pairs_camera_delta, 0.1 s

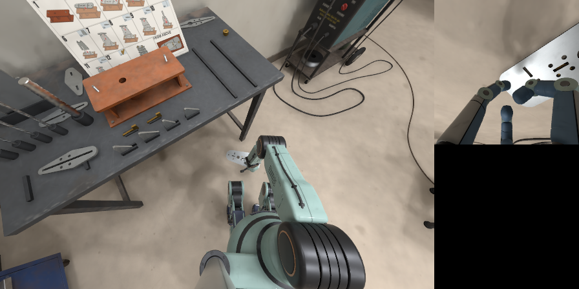R 289 190 1178, 24 31 92, 3 -95 32, 9, tips 0 0 147, 17 9 108, -16 10 108. Base. Camera 1242, 0 -37 -93

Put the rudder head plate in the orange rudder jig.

position x=-7 y=-5 z=-4 rotation rx=-1.0 ry=-1.7 rz=-8.5 grip=+1 index index_x=+0 index_y=+0 index_z=+0 middle middle_x=+0 middle_y=+0 middle_z=+0 | base forward=+0 left=+0 turn_left=+0.0
